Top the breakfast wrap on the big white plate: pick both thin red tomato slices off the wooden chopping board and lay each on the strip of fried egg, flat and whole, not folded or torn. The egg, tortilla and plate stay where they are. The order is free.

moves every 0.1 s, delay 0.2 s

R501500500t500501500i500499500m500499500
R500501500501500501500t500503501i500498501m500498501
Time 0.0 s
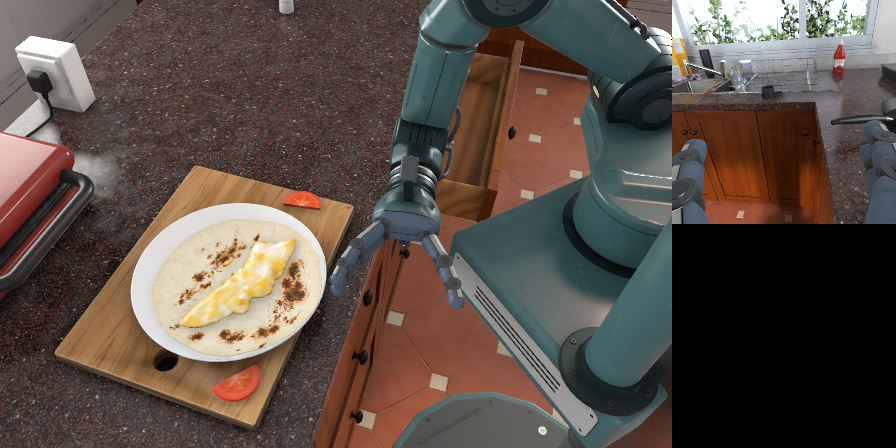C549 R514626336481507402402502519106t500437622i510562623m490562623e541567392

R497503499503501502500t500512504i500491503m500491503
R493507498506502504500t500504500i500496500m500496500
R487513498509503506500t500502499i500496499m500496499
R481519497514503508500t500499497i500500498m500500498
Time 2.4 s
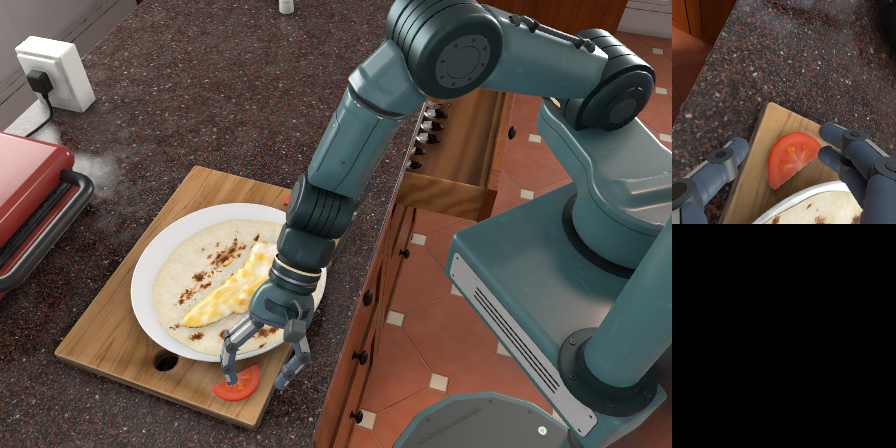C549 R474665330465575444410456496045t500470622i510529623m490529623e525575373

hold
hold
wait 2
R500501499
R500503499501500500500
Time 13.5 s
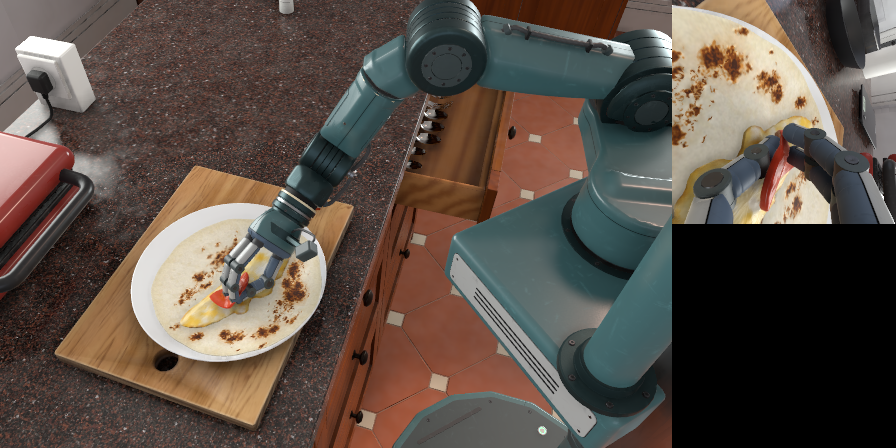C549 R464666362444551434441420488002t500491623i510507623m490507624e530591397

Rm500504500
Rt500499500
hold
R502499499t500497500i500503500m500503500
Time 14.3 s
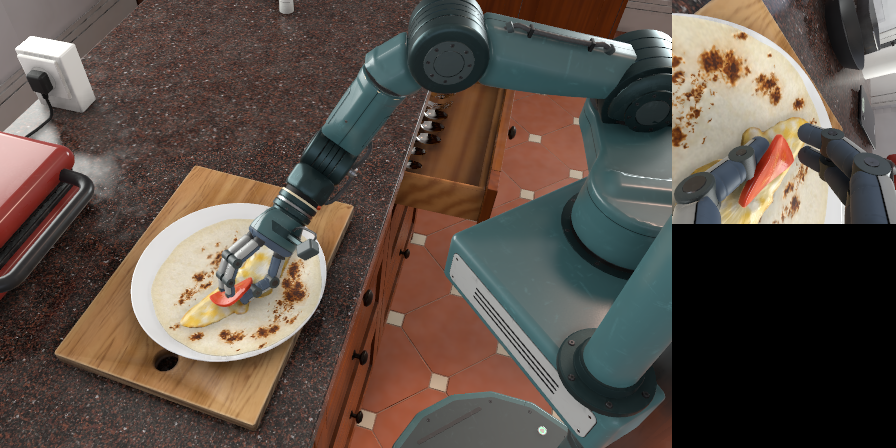C549 R465665362444551434441420488021t500482622i510517623m490517623e531590397

R515483500499502498500
R513477504497505495500
R510480512493512490500
R509486520489517485500
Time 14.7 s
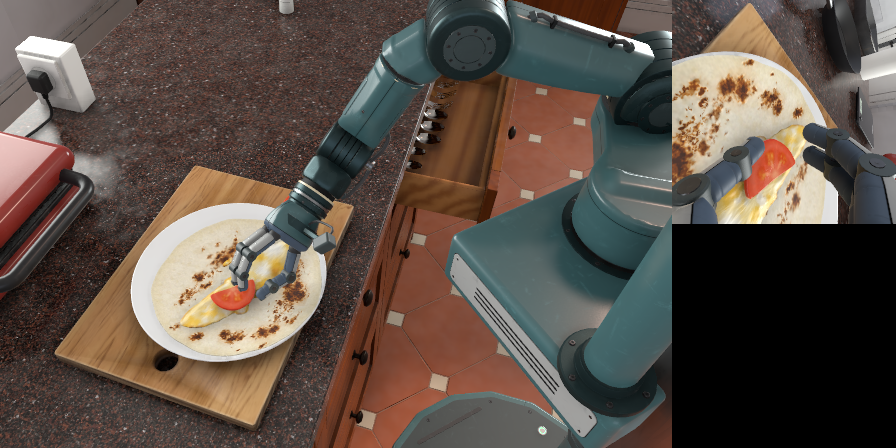C549 R471660362444551435439421490027t500479622i510520623m490520623e535585396

R508491525487521483500
R508493526486522482500
R508495525486522483500
R508496525486523483500
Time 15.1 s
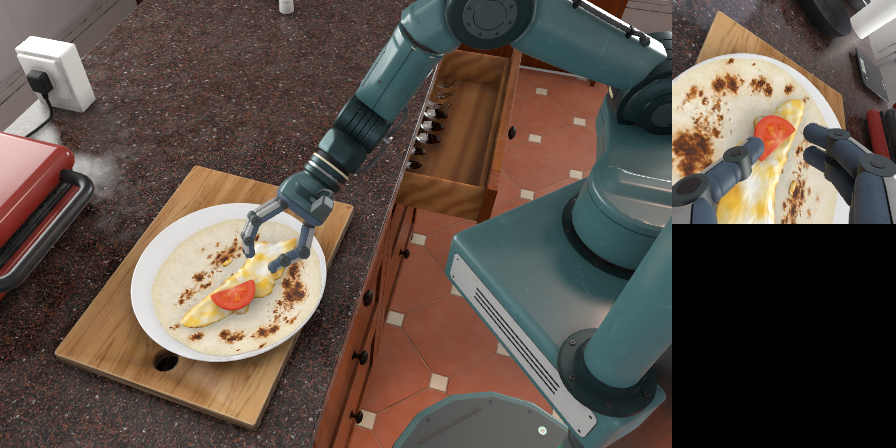C549 R474655371439554442425437520027t500478622i510520623m490520623e540577398

R508497525485523483500
R507498525485523484500
R507500525485524485500
R508501526485524485500
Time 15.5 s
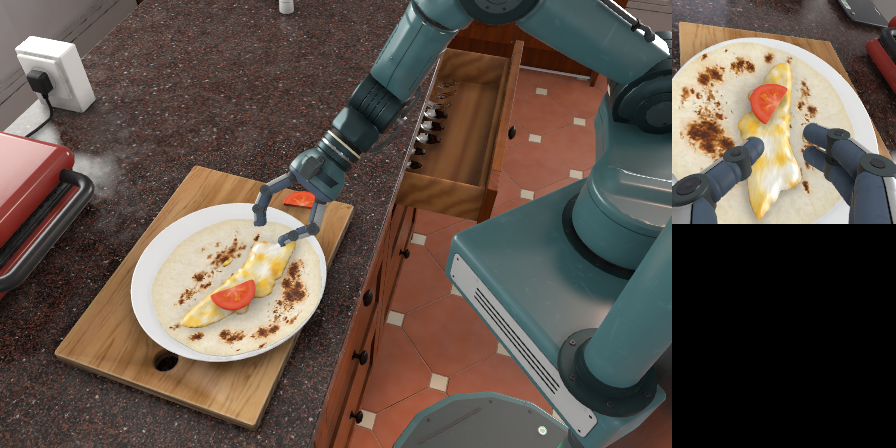C549 R476653381436558450424461552027t500478622i510520623m490520623e543572402

R508502525484524486500
R508503525484524486500
R508505525484524487500
R507506525485525487500
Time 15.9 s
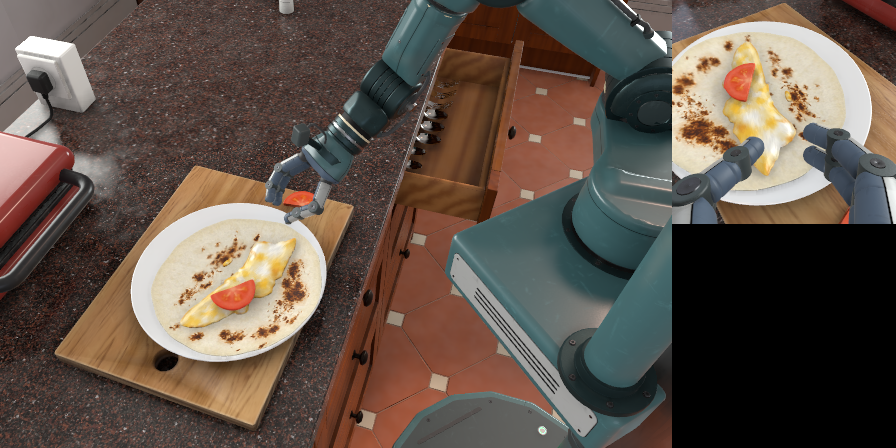C549 R479654393433563461447496584027t500478622i510520623m490520623e545569406

R508507525485525487500
R508507525484525488500
R508509524484525489500
R508511524484525490500
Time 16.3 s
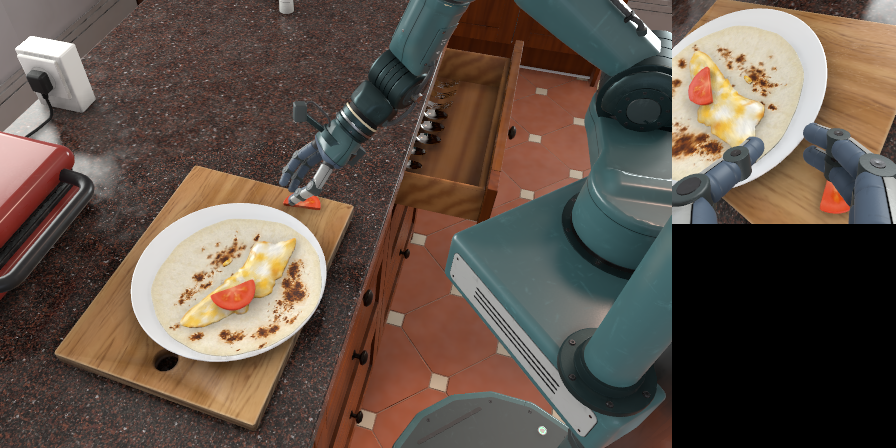C549 R482657404433568470482524595027t500478622i510520623m490520623e545568410

R507511523486524491500
R506510521487522492500
R505508517489518493500
R504507513492514495500
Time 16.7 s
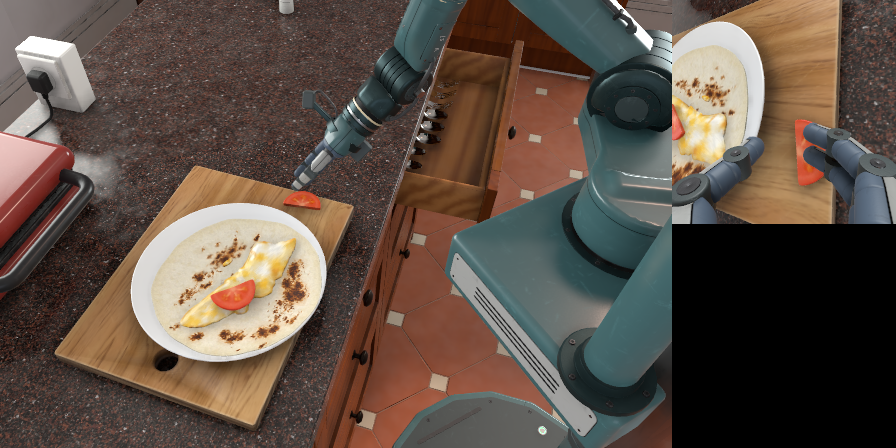C549 R485662415434572479521545587027t500478622i510520623m490520623e544569415

R503505509495510497500
R503502505497506498500
R502500502
hold
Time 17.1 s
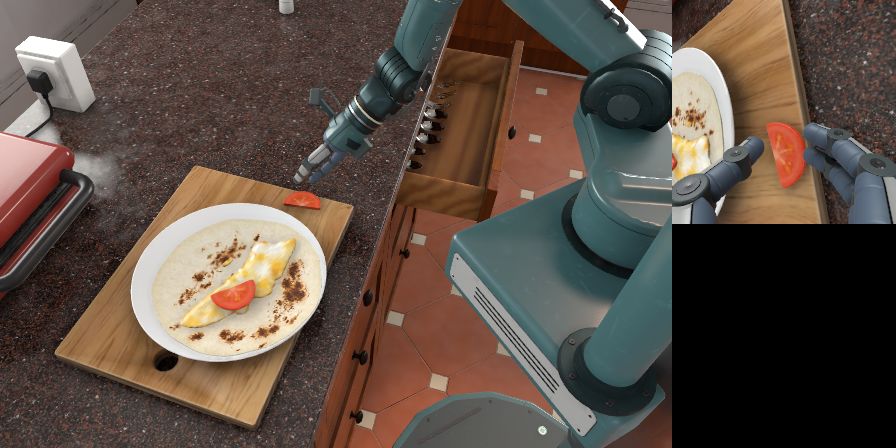C549 R486665420435574483539552576027t500478622i510520623m490520623e543571418

hold
R501500499501500500500
R501501499502500499500
R501503498504500499500
R500504497506500499500
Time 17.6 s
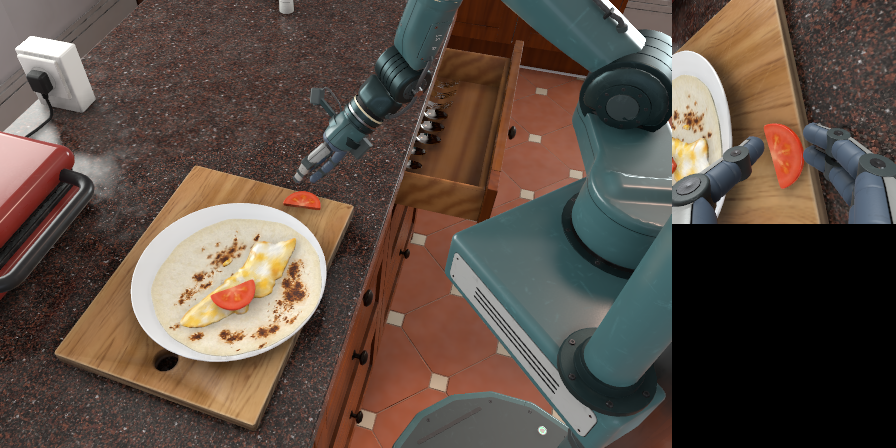C549 R486666420435574483541552575027t500478622i510520623m490520623e543571418

R499507497507501498500
R499509496508501497500
R500511496506500498500
R501512497504500499500
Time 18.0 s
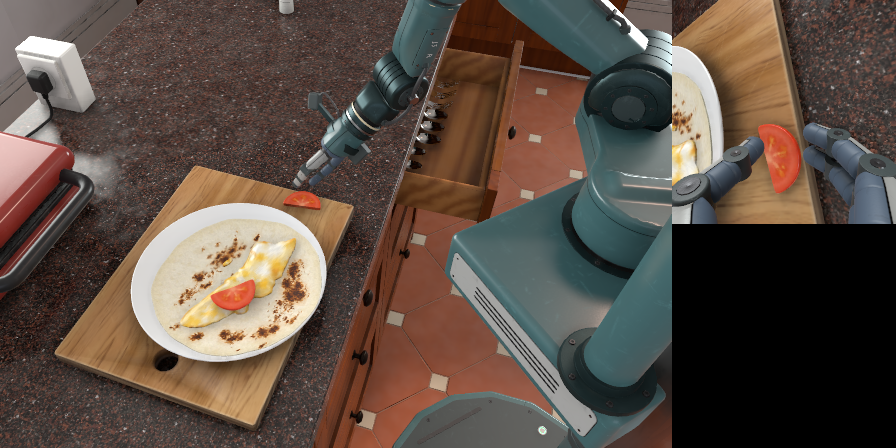C549 R486667420436576488542547578027t500478622i510520623m490520623e542571415

R501511499
R501508499
R502504501
R503501502
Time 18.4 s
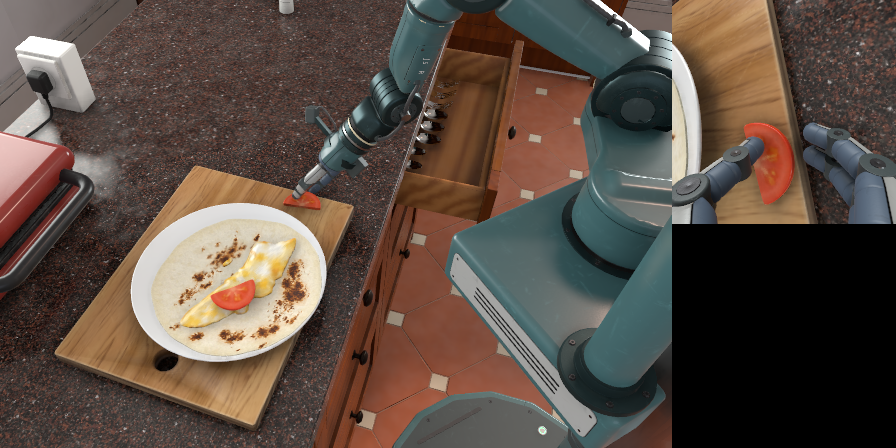C549 R485673419439579495544539581027t500478622i510520623m490520623e541575413

R504500504
R505500506t500501500
R505500507498500501500
R505500506497500502500t500505500i500496500m500495500
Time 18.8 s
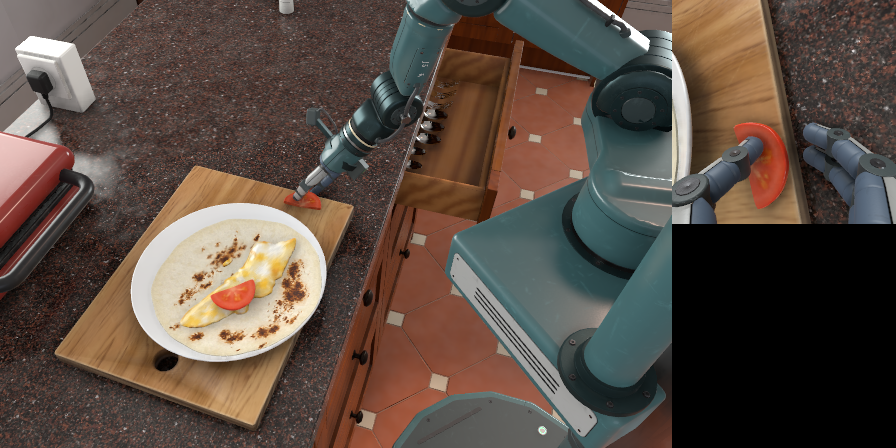C549 R486674420439579495543539581028t500478622i510520623m490520623e541576414

R504500504495500502500
R503500502492501502500t500506500i500496500m500495500
R501500500491501503500t500506500i500496501m500495500
R501500499491502503500t500503499i500499500m500498499
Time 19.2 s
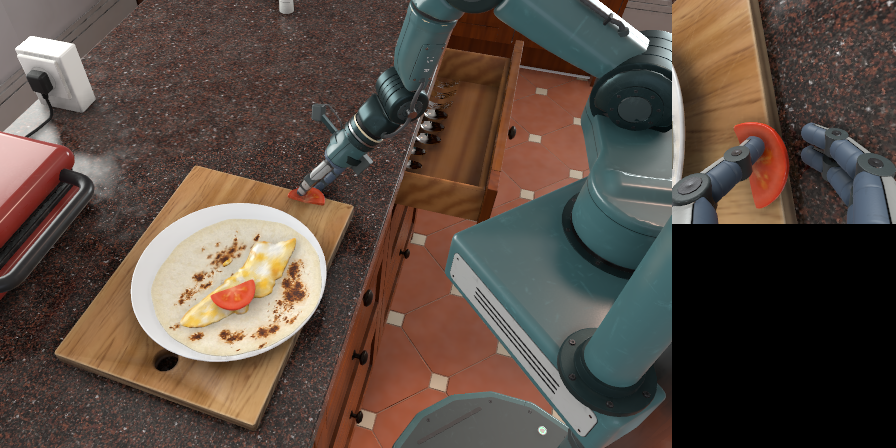C549 R487674422437577491543544579024t500479623i510518623m490518623e542577417

R501500498491501503500t500504498i500498499m500497499
R501500498491501503500t500503499i500498499
R501500499491501504500t500504499
R501500499491501504500
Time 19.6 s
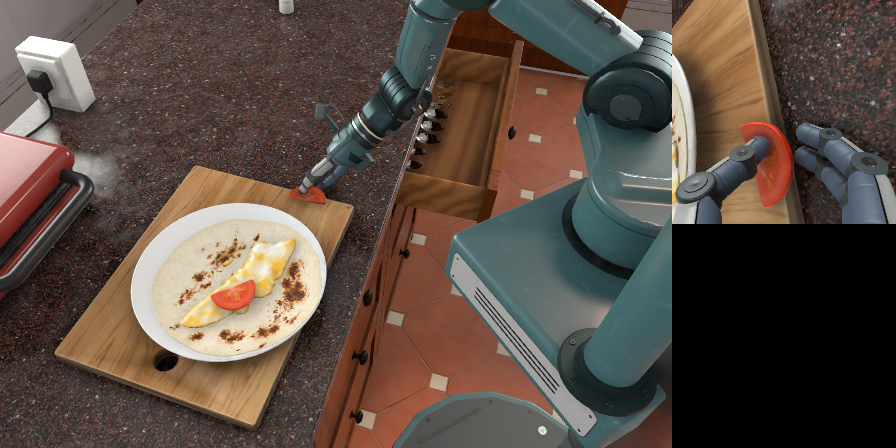C549 R487674422434573482542556572017t500483622i510515623m490514623e541579422

R501500499494501503500i500499500m500499500
hold
Rt500501501i500499501m500500501
Rt500501500i500500501m500499500
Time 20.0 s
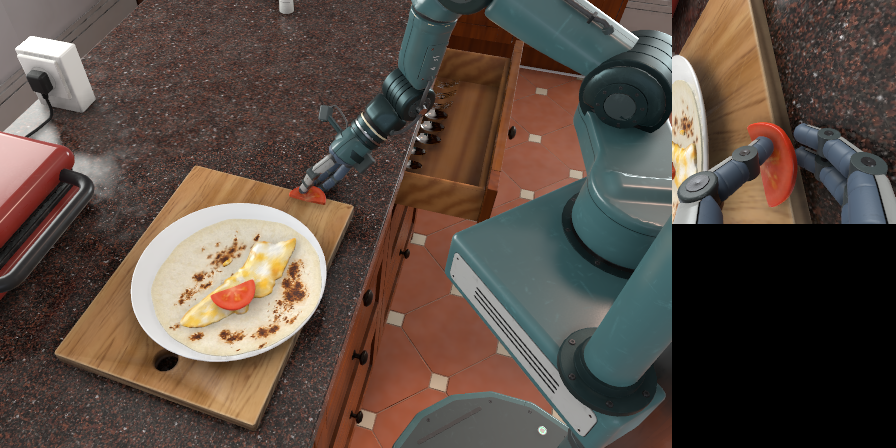C549 R487674422430567475540565564014t500485622i510514622m490513623e542582425

Ri500499500
R501497500t500501500m500501500
R501494500t500504500i500496500m500497500
Rt500505500i500496500m500496500
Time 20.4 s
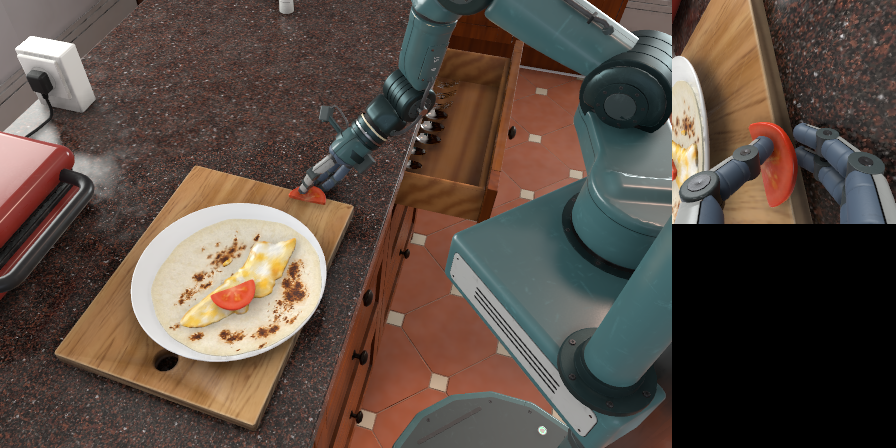C549 R487674421430567475540566563013t500485622i510513623m490512623e542582425

R502498499t500505500i500496500
Rt500505500i500495500m500495500
Rt500505500i500495500m500496500
Rt500505500i500495500m500495500
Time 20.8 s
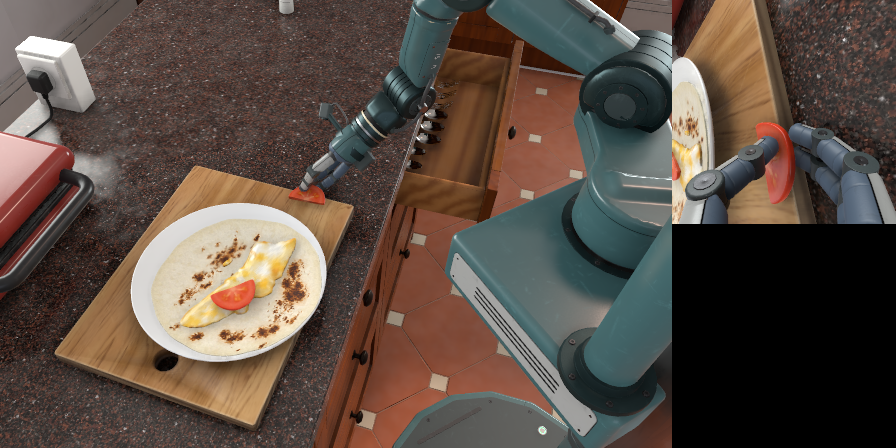C549 R487673422430567475540566564006t500489622i510510623m490509623e542581425

Rt500506500i500495500m500495500
Rt500507500i500495500m500494500
Rt500507499i500494500m500493499
Rt500504498i500496499
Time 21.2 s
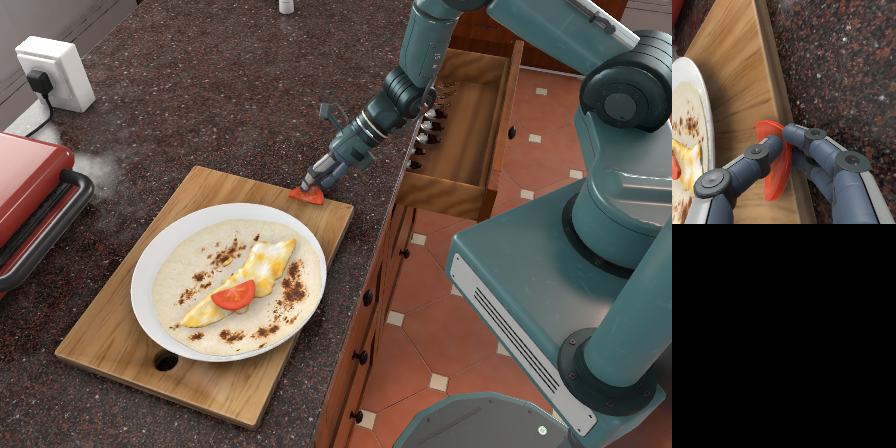C549 R487673422430567475540566564000t500492623i510505623m490507624e542581425

R501499500t500506498i500498499m500494498
R501497499i500499499
R501493499t500506498
R501487498500499500500
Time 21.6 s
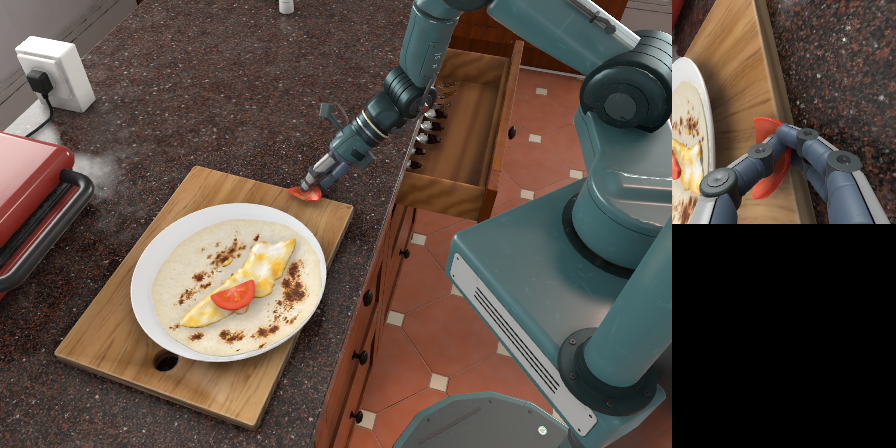C549 R487673422430567475540566563000t500494624i510501623m490506625e542580425

R500481498
R500473496500498500500
R498469492500497500500
R494471481500494500500
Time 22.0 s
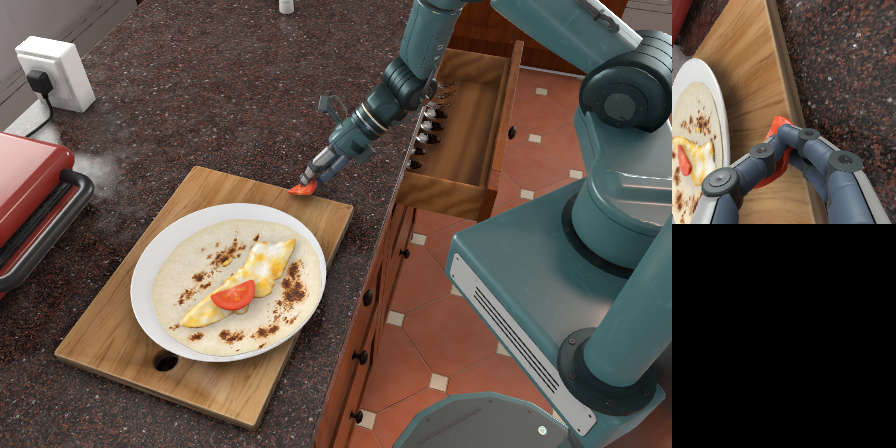C549 R487668421430567475540566564000t500495624i510502623m490506625e543576424

R489477468500492500500
R484488457500490500500
R481498451500489500500
R482503451499489501500
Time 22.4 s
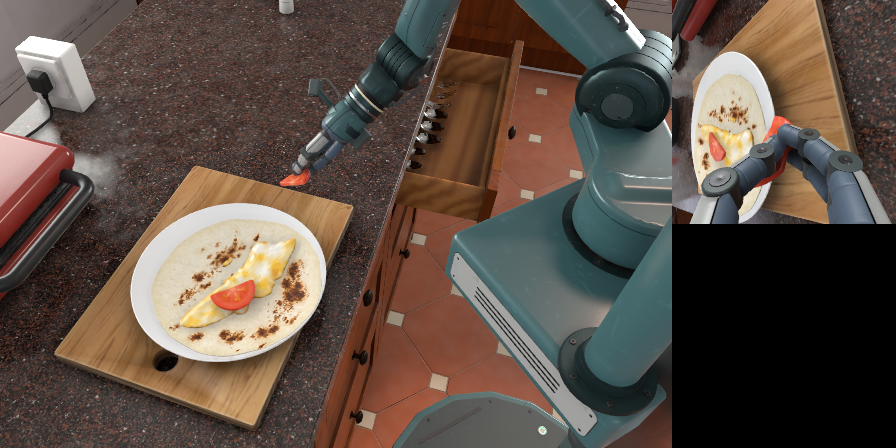C549 R484657413432567469535566567000t500495624i510502623m490506625e544567417

R484504455499490501500
R486503461500491500500
R488502466500493500500
R491502473500494500500
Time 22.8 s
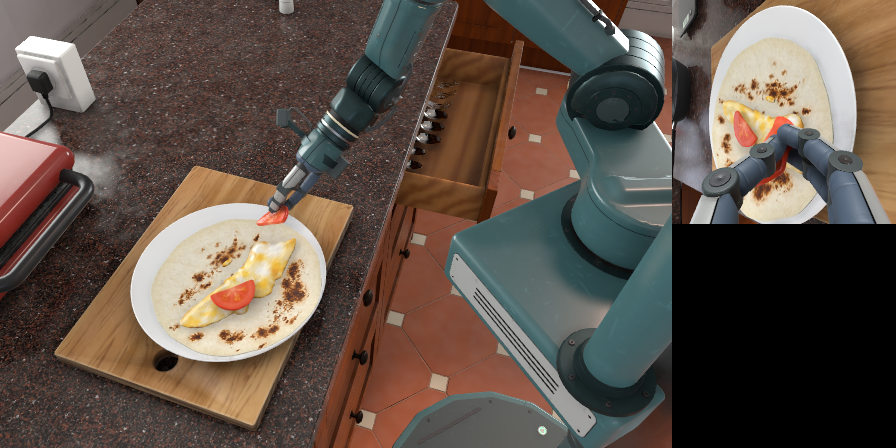C549 R476657393438567459524566571000t500495624i510502623m490506625e535567408

R494502479500495501500
R496501486500497501500
R498500492
R500499496500499500500
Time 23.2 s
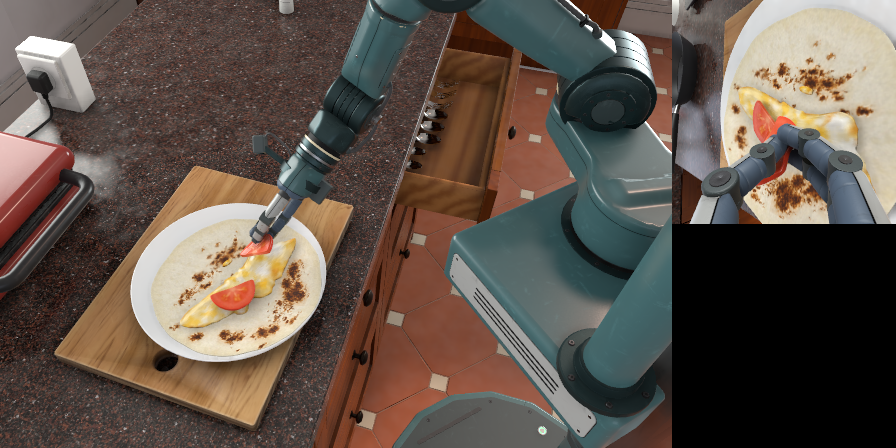C549 R471658381442567453517566573000t500495624i510502623m490506625e530569402

hold
hold
hold
R501501501
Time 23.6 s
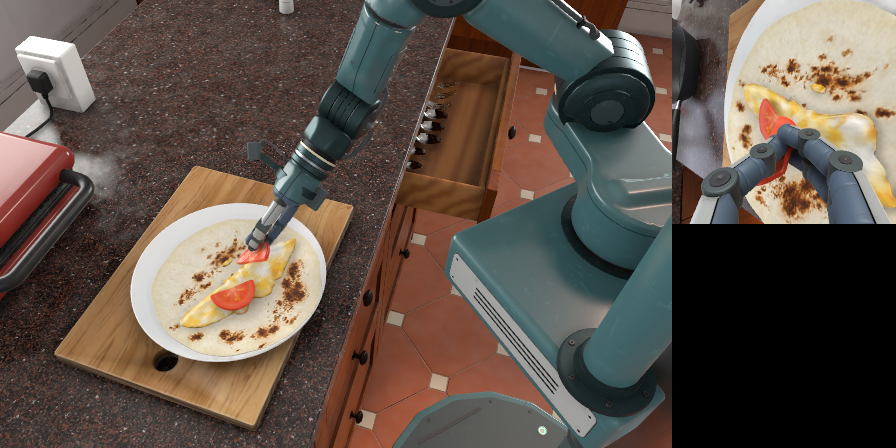C549 R470658379443567452516566573000t500495624i510502623m490506625e529569401

R500503504
R499507507
R499511509
R500513509
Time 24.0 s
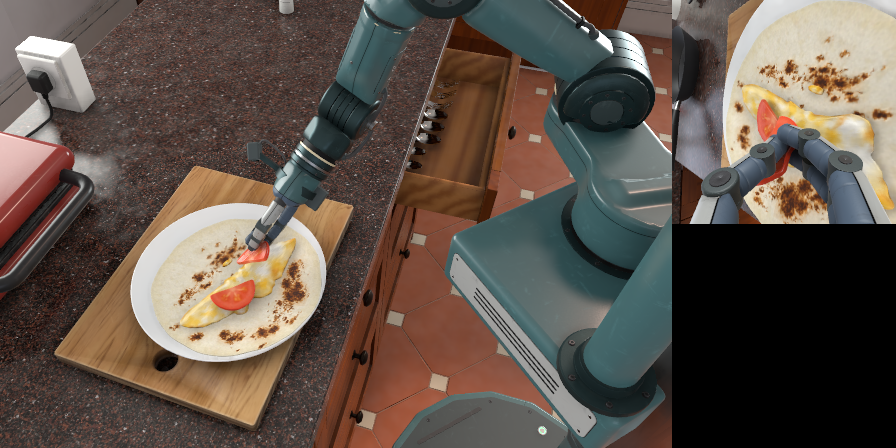C549 R470659379443567452516566573000t500495624i510502623m490506625e528570402

R502513507
R503511503
R504507500
R503501499t500501498i500502500m500498498
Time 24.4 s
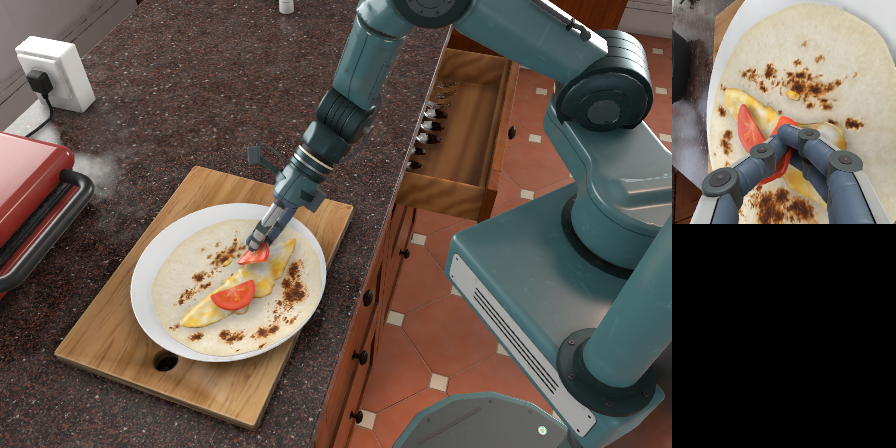C549 R469665383443567452516566573000t500495624i510502623m490506625e526575405

R502497500t500494499i500508500m500504498
R502496500t500490499i500512500m500508499
R502497500t500490499i500511500m500509499
hold
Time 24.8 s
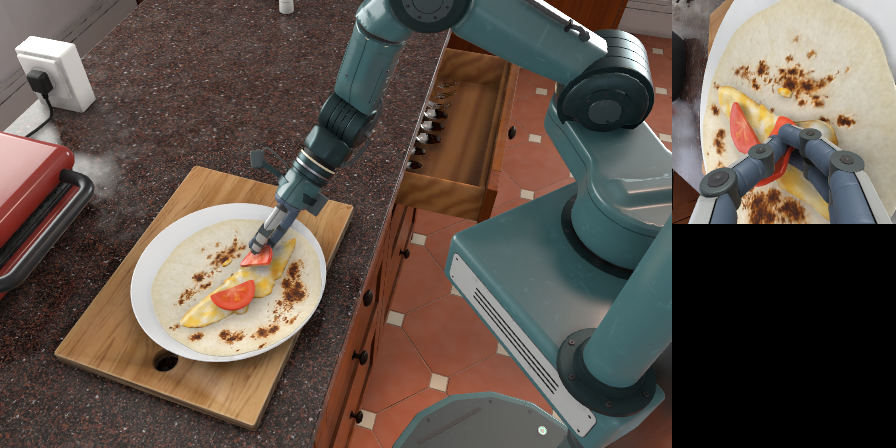C549 R470666383443567452516566573000t500494623i510504623m490507624e526576405

hold
R501499499t500499500m500501500
hold
hold
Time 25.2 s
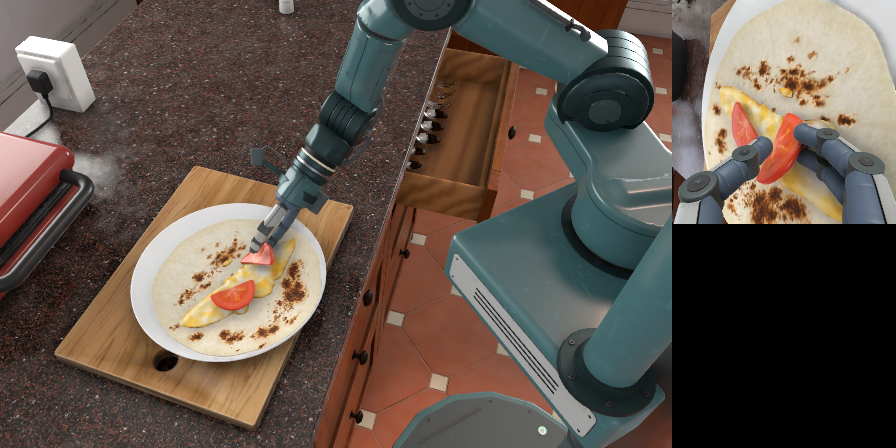C549 R470666383443567452516566573016t500484622i510514623m490515623e526575405

hold
R504498500
R508497501t500497500i500504500m500503500
R513495501
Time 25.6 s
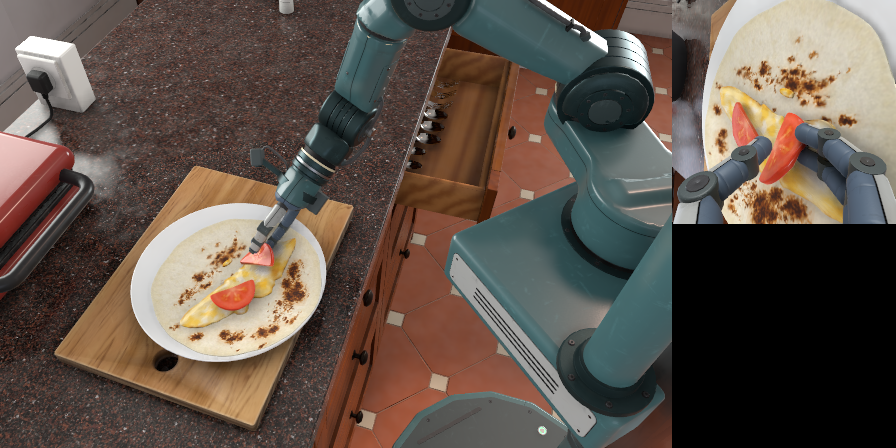C549 R470665383443567452516566573016t500484622i510514623m490515623e526575405

R515492501t500497500m500503500
R515484501t500495500i500505500m500505500
R515476500t500497500i500503500m500503500
R519469498t500494500i500506500m500506500
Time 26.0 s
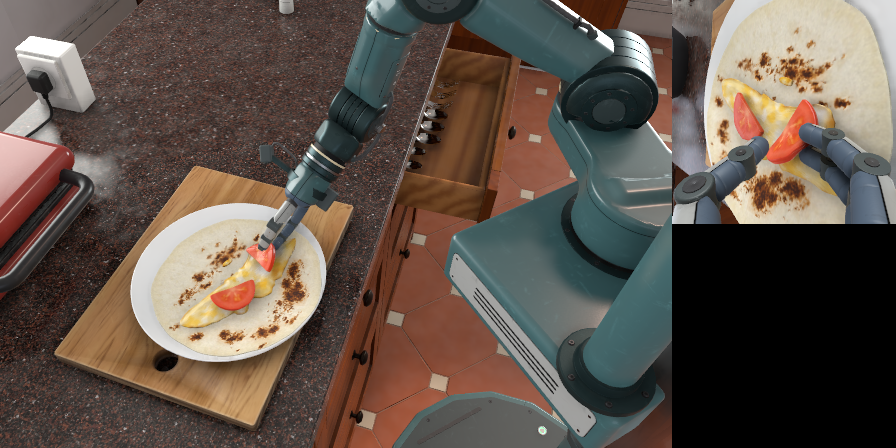C549 R474664384443567452516566573022t500482622i510518623m490518623e529573405

R523466497t500497500i500503500m500503500
R526466496t500493500i500507500m500507500
R525469495t500497500i500503500m500503500
R521475496t500492500i500508500m500508500
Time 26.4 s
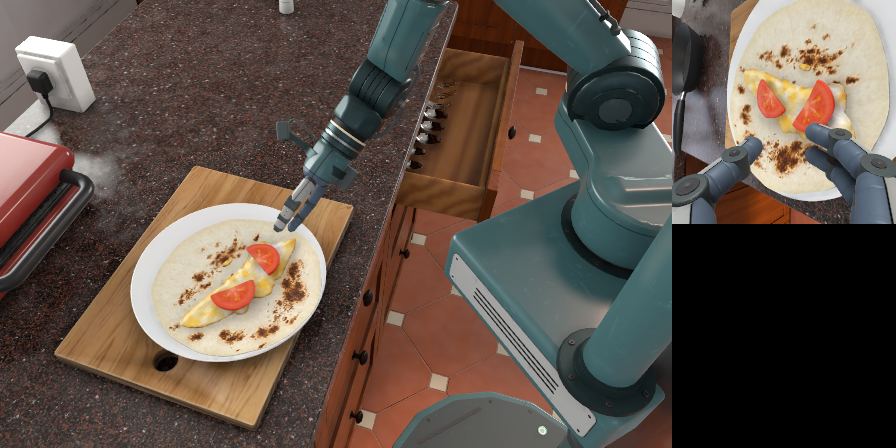C549 R482652384442567453516566574032t500477622i510522623m490522624e539562404

R516480497t500497500i500503500m500503500
R511486498t500492500i500509500m500509500
R507492498
R504496499
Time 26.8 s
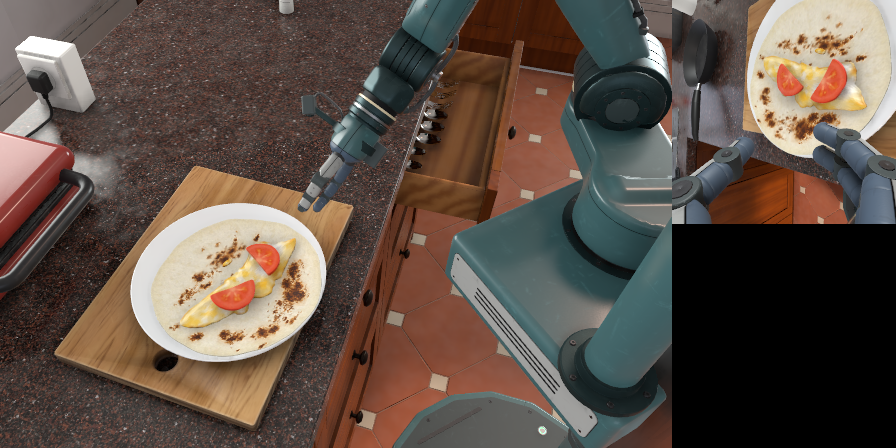C549 R490641382442567453516566574044t500470622i510528623m490528624e551553401

hold
Ri500501500
hold
hold
